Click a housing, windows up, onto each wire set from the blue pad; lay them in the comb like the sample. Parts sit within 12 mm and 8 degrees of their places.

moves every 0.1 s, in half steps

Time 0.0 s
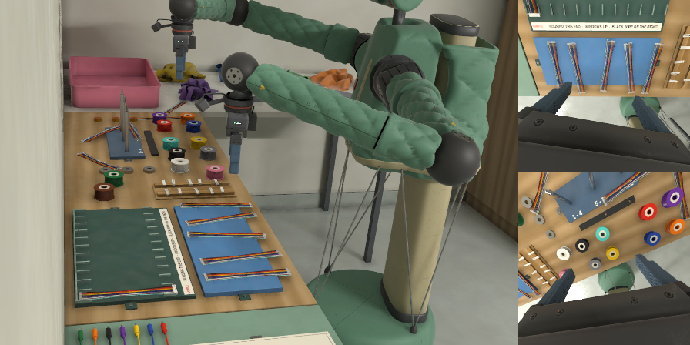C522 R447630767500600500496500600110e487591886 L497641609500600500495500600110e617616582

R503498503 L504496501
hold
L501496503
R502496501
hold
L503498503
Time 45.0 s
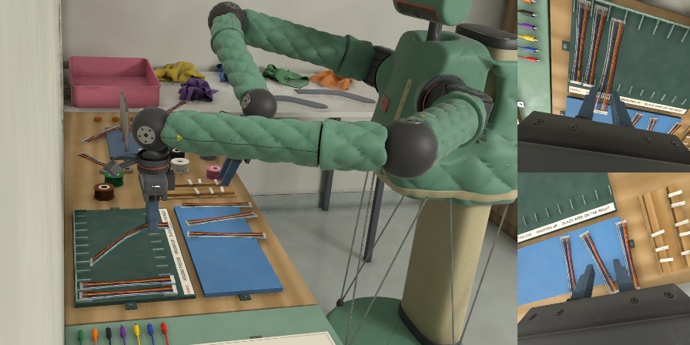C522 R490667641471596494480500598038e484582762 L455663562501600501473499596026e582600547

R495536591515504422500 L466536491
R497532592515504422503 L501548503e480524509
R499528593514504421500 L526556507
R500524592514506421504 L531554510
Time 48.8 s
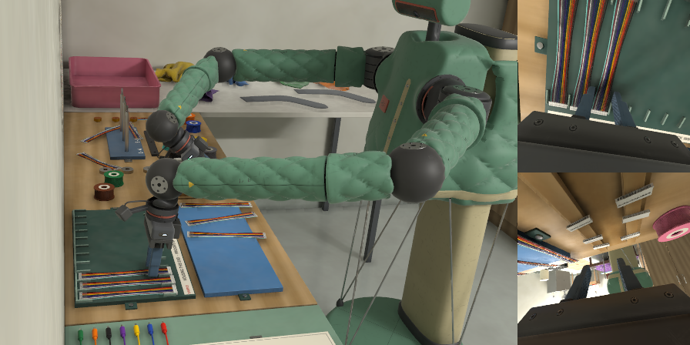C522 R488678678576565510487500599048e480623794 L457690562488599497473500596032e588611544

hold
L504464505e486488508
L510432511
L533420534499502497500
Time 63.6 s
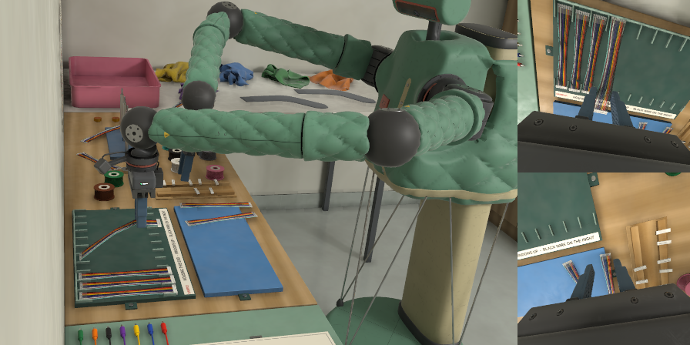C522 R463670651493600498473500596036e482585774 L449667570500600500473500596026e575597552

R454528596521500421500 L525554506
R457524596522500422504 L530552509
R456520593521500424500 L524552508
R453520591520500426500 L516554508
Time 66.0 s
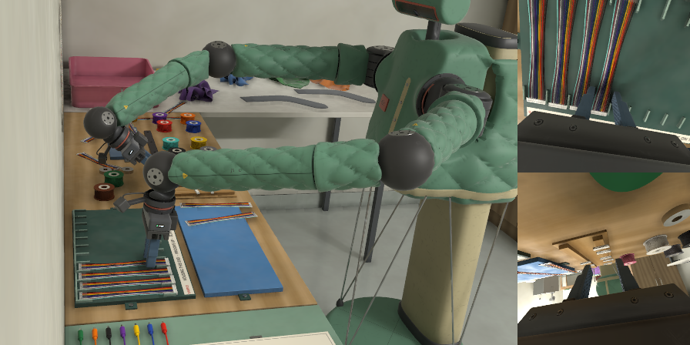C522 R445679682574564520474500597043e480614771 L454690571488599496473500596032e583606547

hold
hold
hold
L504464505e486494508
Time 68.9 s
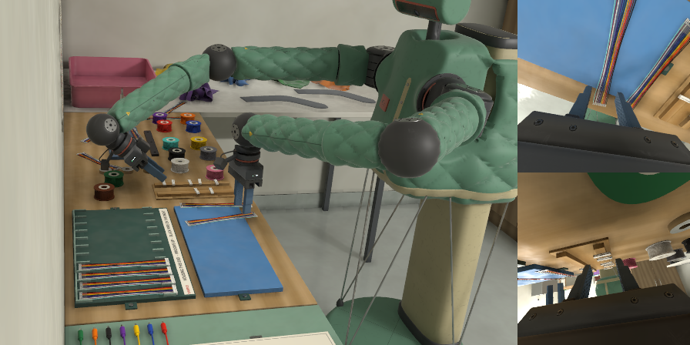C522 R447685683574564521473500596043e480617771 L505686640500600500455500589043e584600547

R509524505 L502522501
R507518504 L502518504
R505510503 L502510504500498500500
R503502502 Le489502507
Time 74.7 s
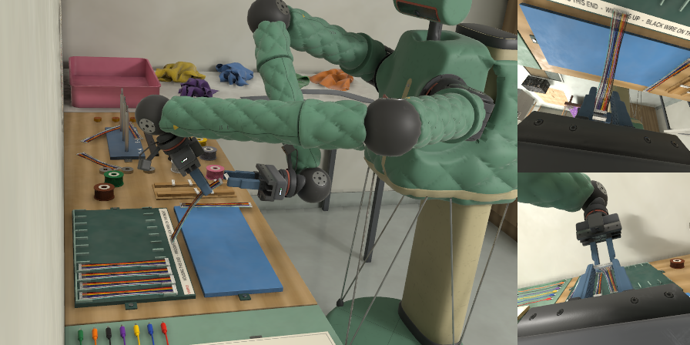C522 R493647600404489474474500596032e515567703 L483654597554583515473500596026e574591554

R488502500
R488504500
R494502501
R499500502
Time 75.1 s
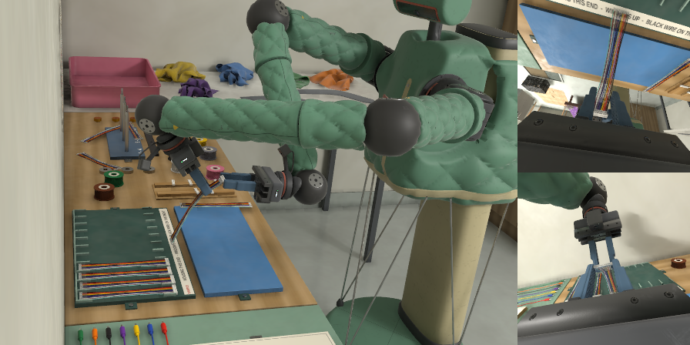C522 R491648599404489474474500596032e515568703 L483654597554583515473500596026e574591554

R500498500
hold
hold
R500498500
hold
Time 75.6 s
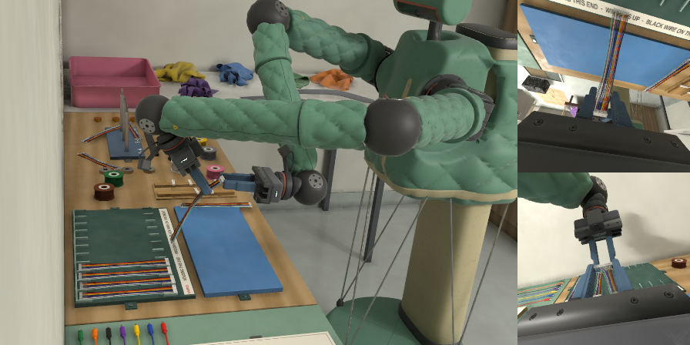C522 R491648599404489474474500596032e515568702 L483654596554583515474500596026e574591554

R502498501
hold
R502498504
hold
R501496506
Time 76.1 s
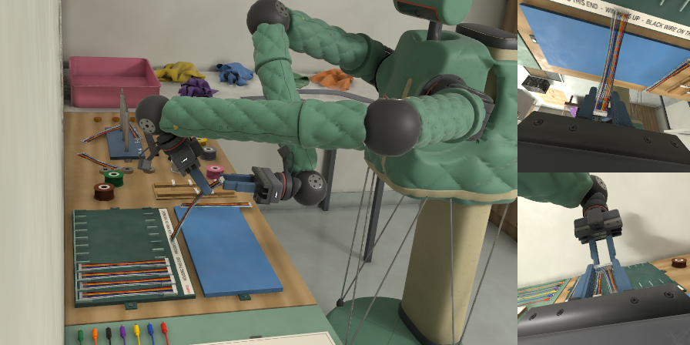C522 R491649599404489474474500596032e515569702 L483654597554583515473500596026e574591554

R501496506
R500496504
R499496502500500500500
hold
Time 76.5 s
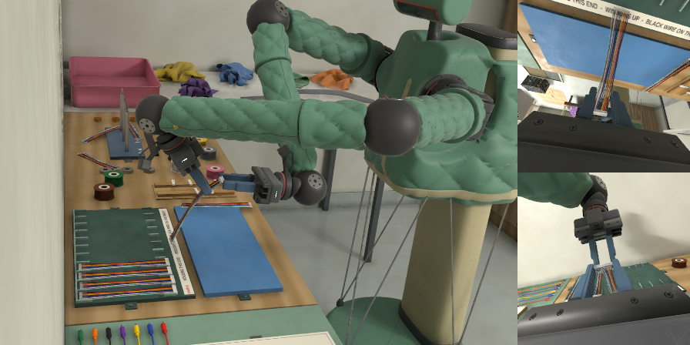C522 R491649599404490473473500596032e515568703 L483654597554583515473500596026e574591554

hold
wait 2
R501498503
R499498502500500500510
R499498502500500500507
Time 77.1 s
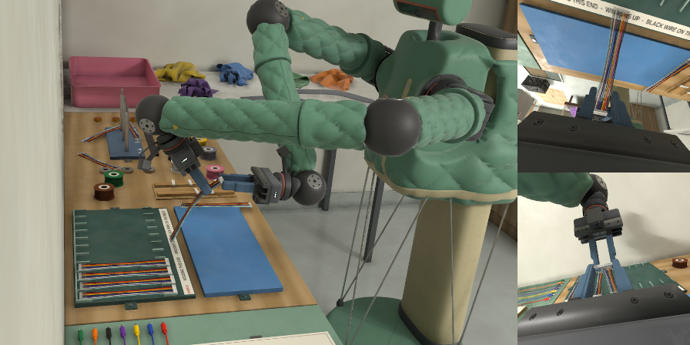C522 R490649598404490473473500596032e515569703 L483654597554583515473500596026e574591554

hold
hold
hold
R507488504
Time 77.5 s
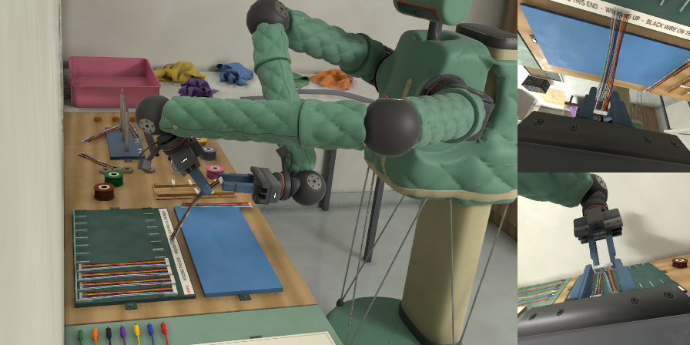C522 R490649599404490473473500596039e515569703 L483654597554583515474500596026e574591554

R511480505
R513476506
R513480506
R509484505
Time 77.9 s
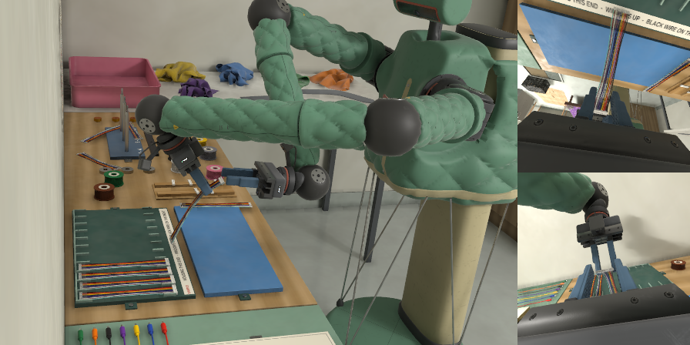C522 R493645599404490473473500596039e515566703 L483654597554583515473500596026e574591554

R505490503
hold
R503496502500500500477
hold
hold
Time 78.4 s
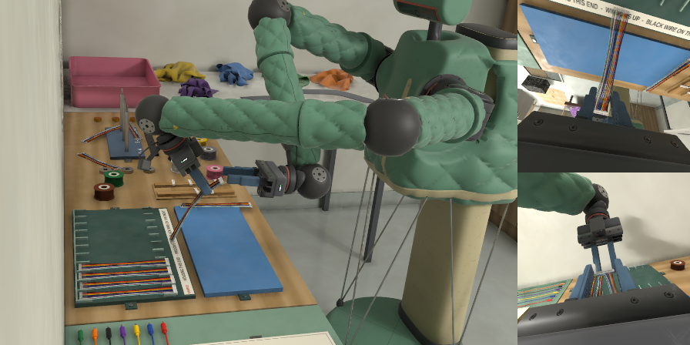C522 R493645599404490473473500596031e515565704 L483654597554583515473500596026e574591554

R501496503
hold
R497498501
R493502500
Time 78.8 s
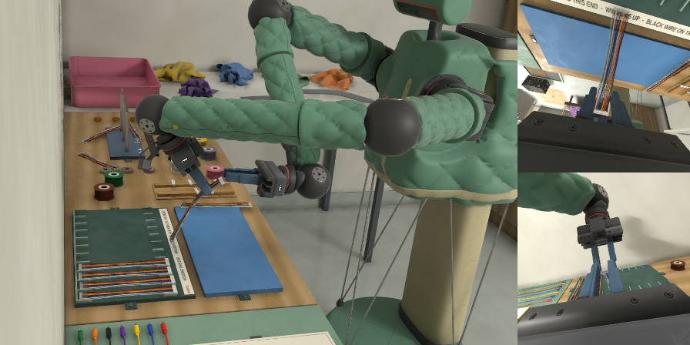C522 R492645599404490473473500596016e515565704 L483654597554583515473500596026e574591554

R491504499
R488506500
R488506500
R488506500
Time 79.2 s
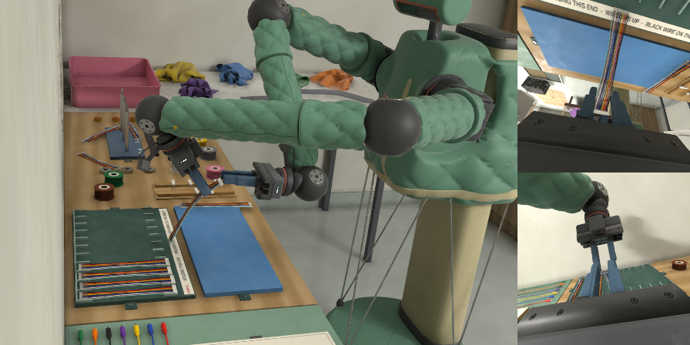C522 R491646599404489473473500596016e515566703 L483655596553583515473500596026e574591554

R488504500
R487504502
hold
R490502501
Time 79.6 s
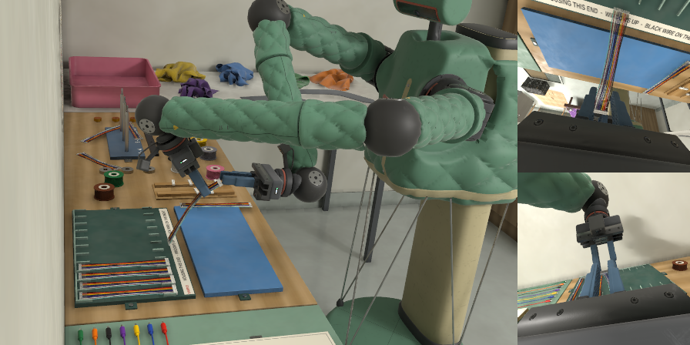C522 R491646598404489473473500596016e515567703 L482655596553584514473500596026e574591553

R496498502
R502494504
R509490508
R514486508
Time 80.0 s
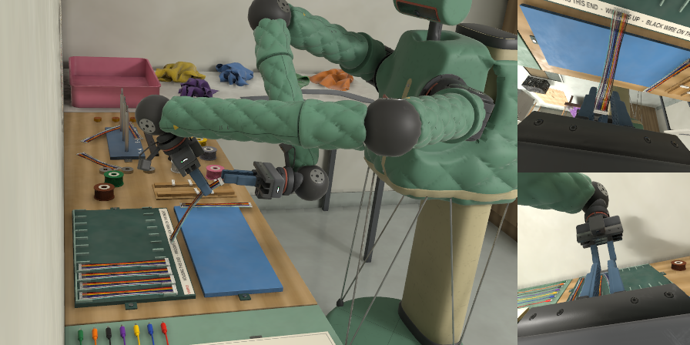C522 R492645599404490473473500596016e515566703 L483654597554583515474500596026e574591554

hold
hold
R503496502
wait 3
R503496502
R504496500
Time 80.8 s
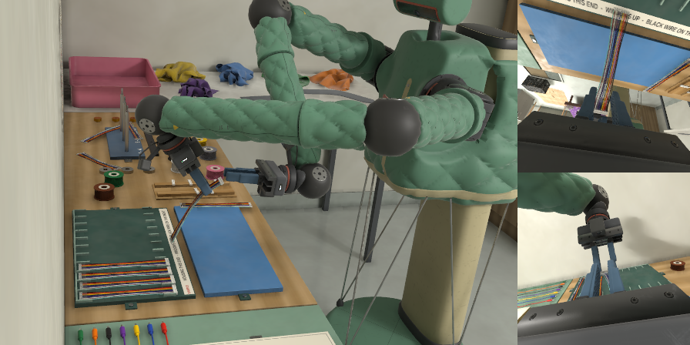C522 R493644599404490473473500596016e516565704 L483654597554583515473500596026e574591554

hold
hold
hold
R504500524502500485500e475510525 L481506493496500510500
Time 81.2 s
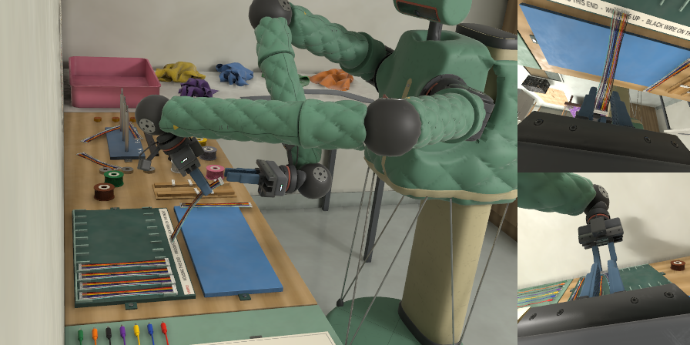C522 R493644599404490473473500596016e516565703 L483654596554583515474500596026e574591554

R503506549508502468505e457500558 L461514483495500520500
R489520575514502447500e433502597 L448516477492498528500
R475538590518502433508e421512623 L449516473491500534500
R467546599519504424500e414524642 L446514469489500538500
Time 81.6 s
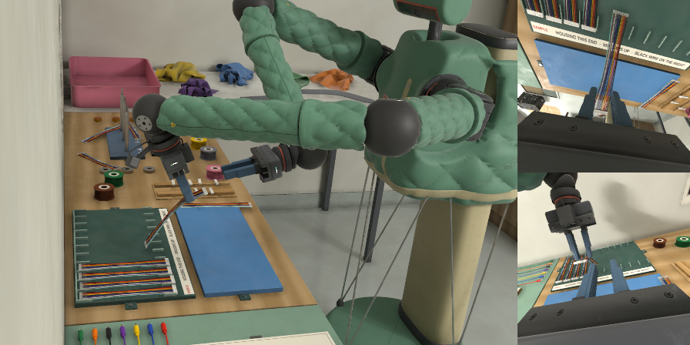C522 R490650615408531476475500597024e504563722 L472658591536593510473500596026e574591554

R468550600520504423503 L446514469489500540500
R471548597520504423500 L443510467489500540500
R473546601518504422503 L441512466490500539500
R476544600518504422500 L441508470491500534500e491512504
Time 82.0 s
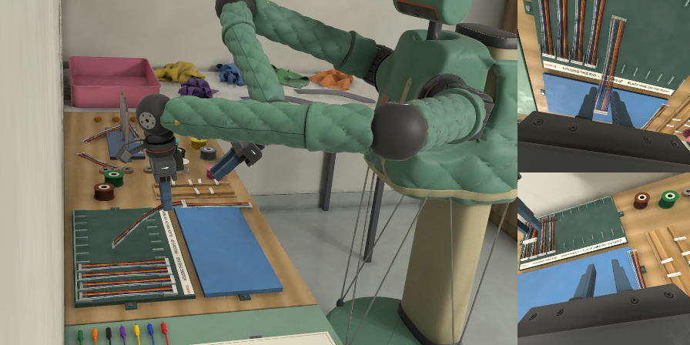C522 R484660634437576485477500597030e490568752 L460661584510599503473500596026e577593551

R476542600518502422503 L442508476492500528500e482508510
R477542601516502421500 L437508477494500517500
R479538602516504421503 L434516481
R479536602517504419500 L461534490
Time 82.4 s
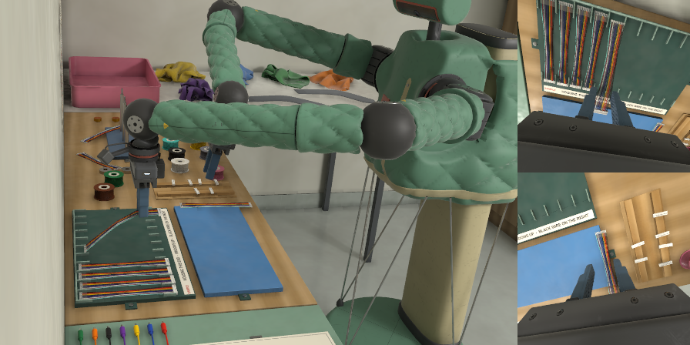C522 R480668654486599497479500598036e483581777 L447665579500600500473500596026e573594554

R480532601517504419503 L497550501
R483528600516502421500 L523556505e497532498
R483524600515502422503 L531554507e499526497
R480522601515502422500 L525550509
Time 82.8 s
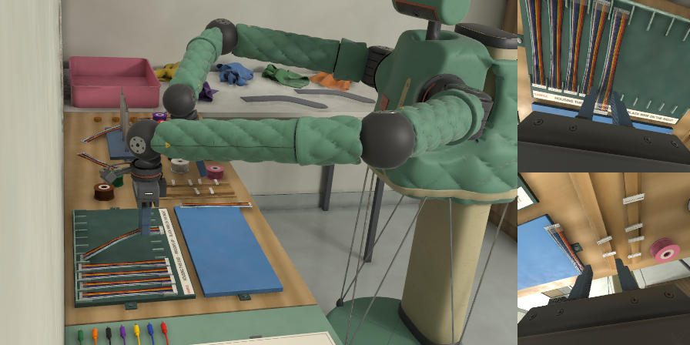C522 R475674674540591507481500598042e480599791 L451676580500600500473500596026e573598553

R478522600515504422500 L519554507
R479516583513502433500 L507550507
R484512563510502450500 L503542502
R494504536506500471500e500534488 L502522501
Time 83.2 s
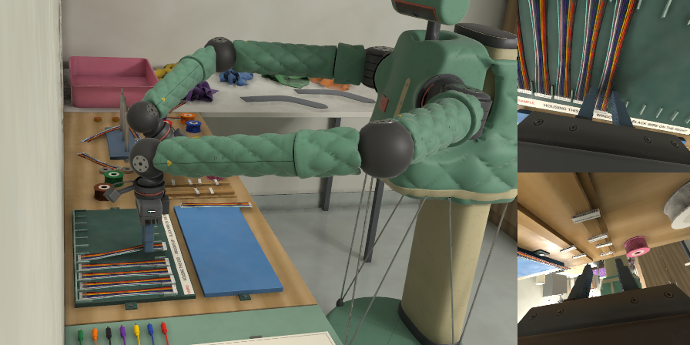C522 R471678690575565512483501599042e480615797 L452687580500600500473500596026e574603552

R500500514502500489503e500516486
R503494502
L503496502
hold
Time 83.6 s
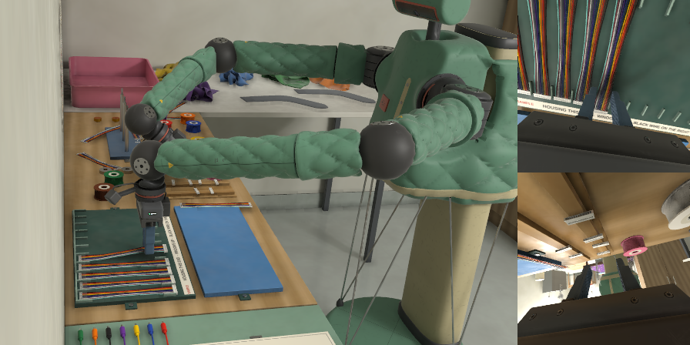C522 R471678690576564513483501599045e480616797 L452687580500600500473500596026e574603552

R499498502
hold
hold
hold
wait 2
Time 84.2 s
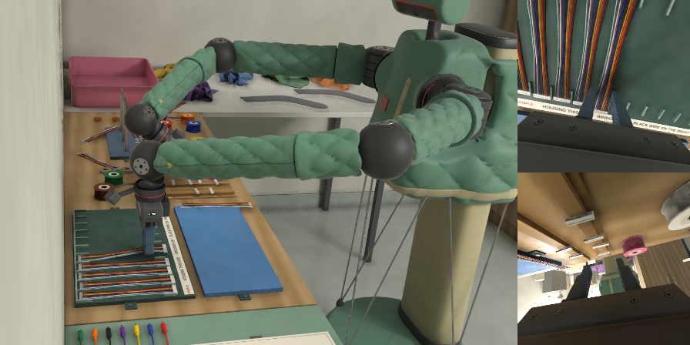C522 R471678690576564513483500599045e480616797 L452687580500600500473500596026e574603552

L504494500
hold
hold
hold
L501502503499500506500
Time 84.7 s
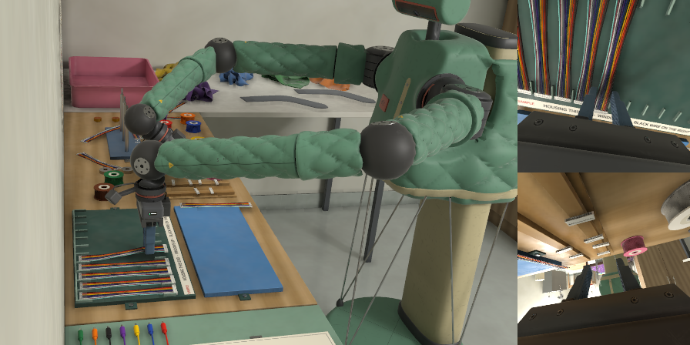C522 R471678690576564513483500599045e480616797 L453687580500600500473500596026e574603552

L501506503496498514500
L502510501497498517500
L502508501497500517500
hold
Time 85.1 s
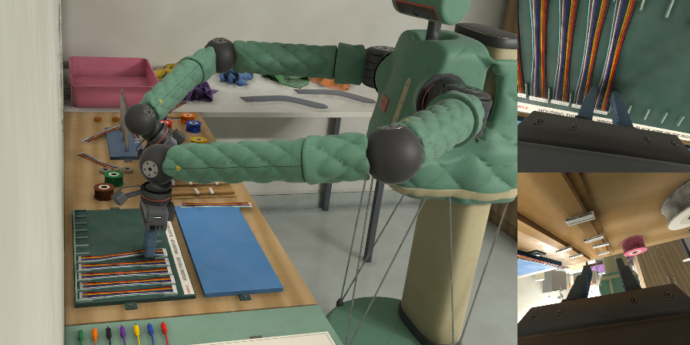C522 R471678690576564513483500599045e480616797 L452689580490599498472500596026e578604550

L501498503498500503510
L501496503499500502506
hold
L503496502500500500500
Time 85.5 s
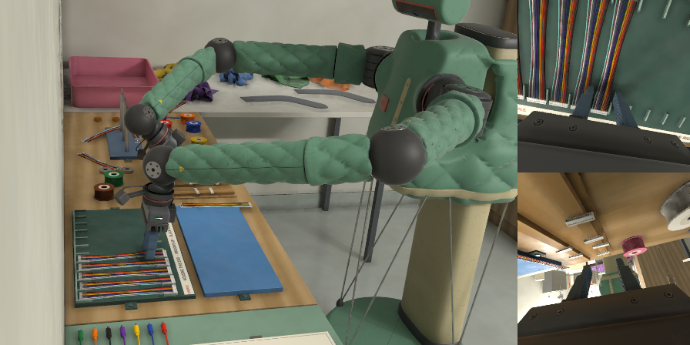C522 R471678690576564513483500599045e480616797 L452690580488599497473500596035e579605549

hold
hold
hold
hold
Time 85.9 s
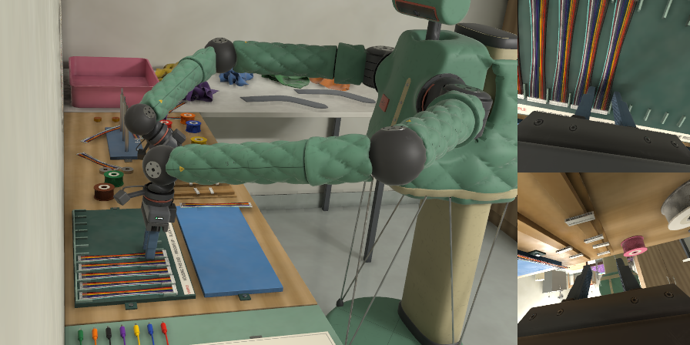C522 R471678690576564513483500599045e480616797 L452690580488599497472500596032e579605549

L502466504e485492509
L507440511e490476508
L526436542
L548460574500502496503
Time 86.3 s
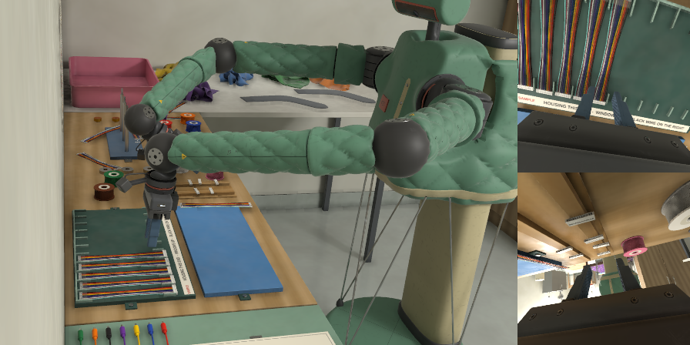C522 R471678690576564513483500599045e480616797 L454681583488599497472500596032e580600549

L561480595
L563492600501504494504e492496505
L565498604e489494507
L565498604501502494500
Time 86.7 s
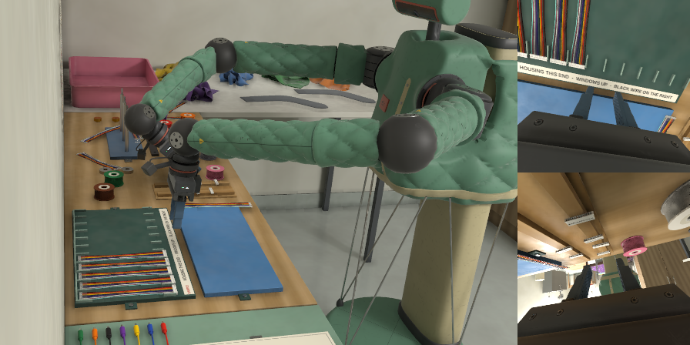C522 R471678690576564513483500599045e480616797 L466679603491600498475500597036e582597548

L568500603501502494500
L564498601503504495500
L564498601503504495503e474500515
L564498601501502494504e471496517
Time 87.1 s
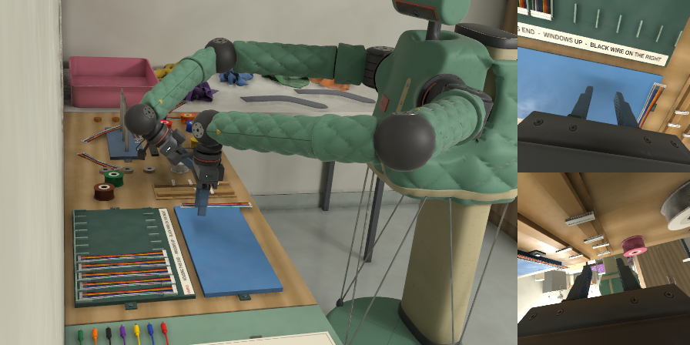C522 R471678690576564513483500599045e480616797 L478679621494600499476500597039e581596549

L564498601500502496500e467500519
L566500602500502496500e462500523
L564498601501504494500
L564498598
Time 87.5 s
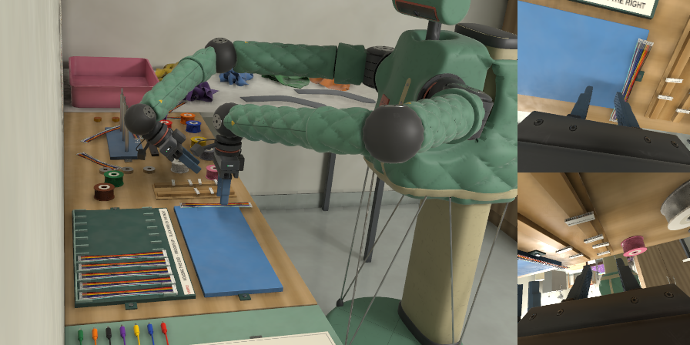C522 R471678690576564513483500599045e480616797 L493680644498600499478500598040e575594552

L554498583502502497500
L539498562502502497503
L523498535
hold
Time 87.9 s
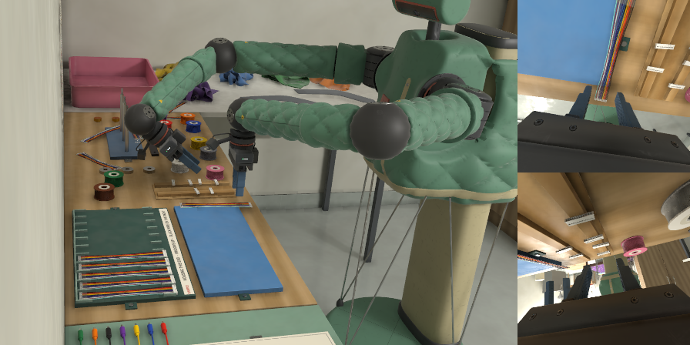C522 R471678690576564513483500599045e480616797 L501680657500600500479500598043e571595555

hold
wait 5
L501498503
hold
hold
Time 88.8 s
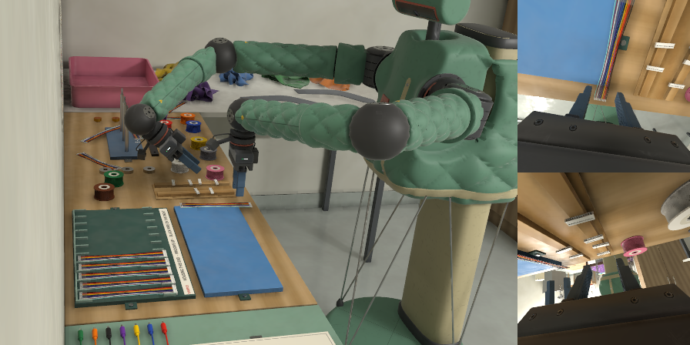C522 R471678690576564513483500599045e480616797 L501680657500600500479500598043e570595555

hold
R507518504502500501500 L501516503e489506507
R511536505502498501500 L501534503e486518508
R511542505 L501540503e482526510
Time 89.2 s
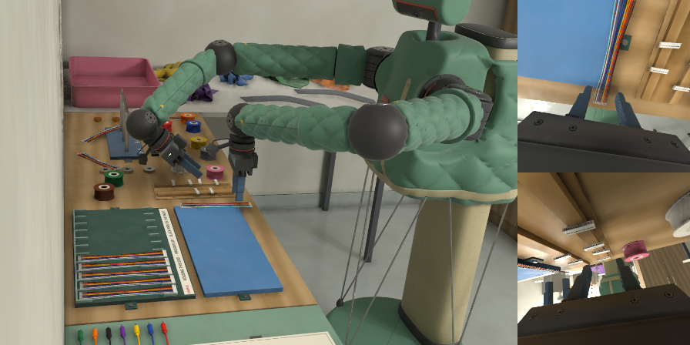C522 R472683690575564514482499598045e480618797 L501685657500600500480500598043e570596556

R510534504 L502532501
R510526504 L502524501
R510522504 L502518501
R503510502500500500500 L501508503
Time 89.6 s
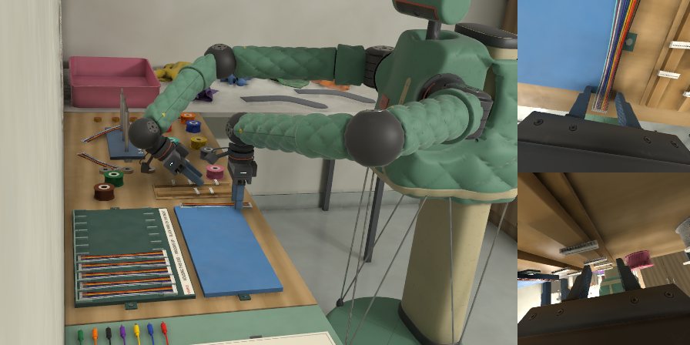C522 R474689691575564514482499598045e480621797 L501690657500600500479500598043e569599556

L501502503
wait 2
R502498501500500500460 L501498503500500500460
R502496501500500500460 L501498503500500500460
R502496504500500500460 L501498503500500500460
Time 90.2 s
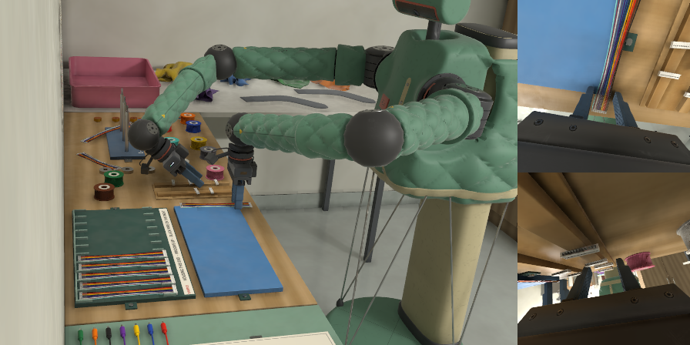C522 R474689690575564514482499598042e480621796 L501690657500600500479500598027e568599556

R502496504500500500460 L502498504500500500473
R501498503500500500490
R502498501500500500490
R502498501499500502490 L502498501
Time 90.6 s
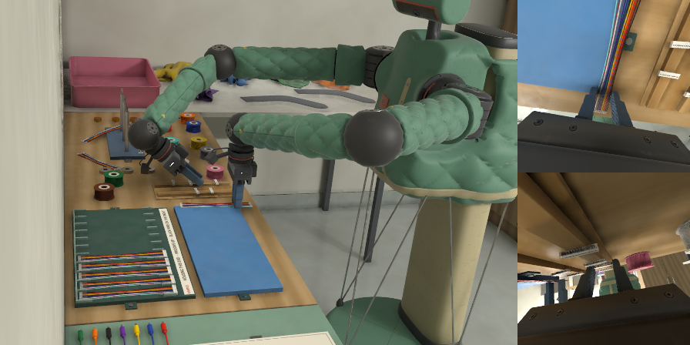C522 R474689691575564514482499598032e480621796 L501690657500600500479500598026e568599556

hold
hold
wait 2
L493468500
L485434498
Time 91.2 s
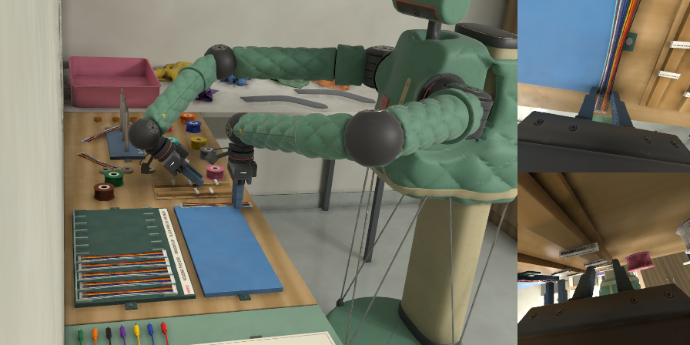C522 R474689691575564514482499598032e480621796 L500689657500600500479500598026e568599556

L476402497e501456506
R503492502 L475396491
R503466499 L472398473500498493500
R505440491498500503500e497472486 L472412450502498485500
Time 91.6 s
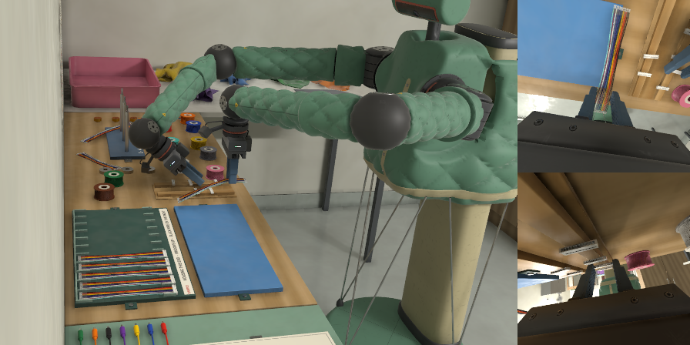C522 R474687691575564514482499598032e480621797 L495669654502600500479500598026e571590556

R511436467495498527500 L475438423505498477500
R521448440491498553500 L479464405506498471500e515506488
R527460418486498571500 L481480394507496469500e511512490
R527466411485498578500 L481480394507496469500
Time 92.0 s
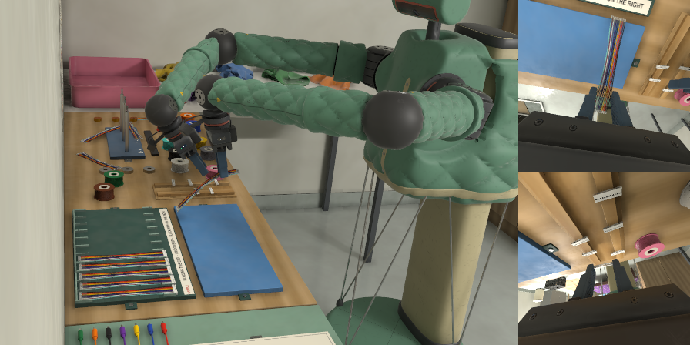C522 R477677680552585511481499598032e480606795 L490660636520598505477500597026e576588553

R527468406484496579500 L481482394506496468500
R527464406484496579500 L480480396506496468500
R527462406481496580500e512410423 L478480395506496468500e479512511
R526460408481498580500 L480480399506498471500e474508515
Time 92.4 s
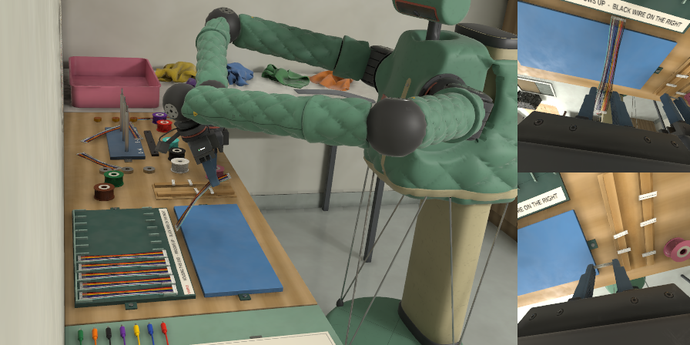C522 R482670660498600501479499598032e482586783 L486657613541590512474499597026e577591552

R526456408482498578500 L484480415506498475500
R527454406482496578500 L487484433504498479500e469502520
R528448405481496580500 L493490463e471494520
R530448406481496580500 L497494489
